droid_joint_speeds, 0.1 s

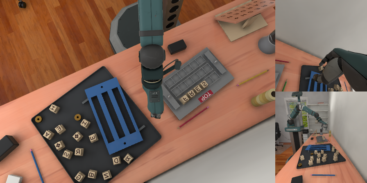R joints -67 43 76 23 1, 317 654 996, 0 2 -100, 40 92 1, 19, tips 15 23 124, 15 71 125, 6 43 74. Torso joints 637. Base. Camera 440 767 1849, -10 -22 -97, -90 44 0

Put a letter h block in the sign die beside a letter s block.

[0.10, 0.08, -0.04, -0.02, 0.00, 0.74, 0.009, -0.068, 0.000, 0.002, 0.064, 0.001, 0.000, 0.000, 0.000, 0.000, 0.000, 0.000, 0.00]
